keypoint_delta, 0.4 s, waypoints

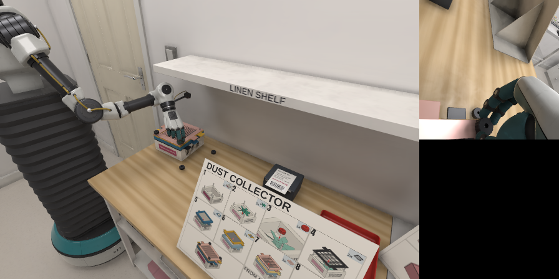R -145 529 800, 0 100 1, 43 0 -90, 16, tips 16 33 123, 24 64 125, 5 64 125, -11 43 56, -22 41 51. Base. Camera 647, -1 55 83, 100 1 0

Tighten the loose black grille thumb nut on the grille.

R500500501501500508496499487t500494500i500506500m500505500r500499500l500500500 B500500500
